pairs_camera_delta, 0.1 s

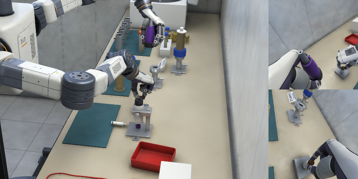R 26 31 1698, -1 88 48, 80 -28 52, 2, tips 16 35 124, 16 59 125, 6 45 63, -10 43 56, -22 42 50. L 64 -193 1758, -21 97 11, -88 -24 41, 31, tips 15 -23 124, 23 -70 125, 6 -70 125, -10 -43 55, -22 -42 50. Camera 897, 2 -88 -47

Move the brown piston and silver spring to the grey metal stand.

R: position x=+0 y=+2 z=+1 grip=-2 thumb thumb_x=+1 thumb_y=+11 thumb_z=-4 index index_x=+2 index_y=-11 index_z=-4 middle middle_x=+0 middle_y=+0 middle_z=+0 ring ring_x=+0 ring_y=+0 ring_z=+0 little little_x=+1 little_y=+0 little_z=+0 | L: position x=+0 y=+0 z=+0 grip=-15 thumb thumb_x=+3 thumb_y=-33 thumb_z=-12 index index_x=-2 index_y=+16 index_z=-5 middle middle_x=+0 middle_y=+15 middle_z=-6 ring ring_x=+0 ring_y=+1 ring_z=+0 little little_x=+0 little_y=+0 little_z=+0
